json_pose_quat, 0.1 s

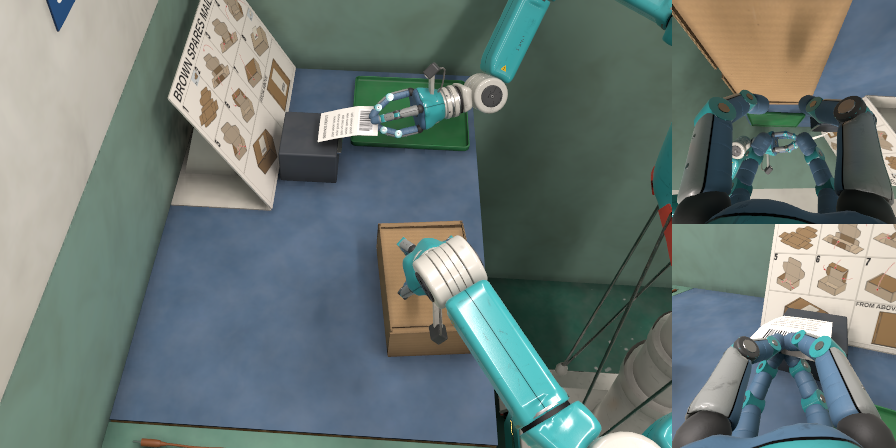R 603 -282 902, 94 33 -8, 18 -69 -70, 0, tips 0 -7 124, 7 0 123, 0 7 124, -7 0 123. L 518 77 940, 6 -62 -79, 64 63 -44, 40, tips 0 26 123, 27 0 123, 0 -26 123, -26 0 123. Base. Camera 603 736 1821, 5 -64 -77, -100 -7 0
{"right": {"position": [0.603, -0.282, 0.902], "rotation": [0.362, -0.717, 0.161, -0.574], "gripper": 0.000, "thumb": [0.000, -0.007, 0.124], "index": [0.007, 0.000, 0.123], "middle": [0.000, 0.007, 0.124], "ring": [-0.007, 0.000, 0.123]}, "left": {"position": [0.518, 0.077, 0.940], "rotation": [0.139, 0.312, 0.892, -0.297], "gripper": 0.040, "thumb": [0.000, 0.026, 0.123], "index": [0.027, 0.000, 0.123], "middle": [0.000, -0.026, 0.123], "ring": [-0.026, 0.000, 0.123]}, "base": [0.000, 0.000, 0.000]}

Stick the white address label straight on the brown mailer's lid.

{"right": {"position": [0.602, -0.281, 0.902], "thumb": [0.000, 0.000, 0.120], "index": [0.000, 0.000, 0.119], "middle": [0.000, -0.005, 0.118], "ring": [0.001, 0.000, 0.119]}, "left": {"thumb": [0.000, 0.027, 0.123], "middle": [0.000, -0.027, 0.123], "ring": [-0.027, 0.000, 0.123]}}
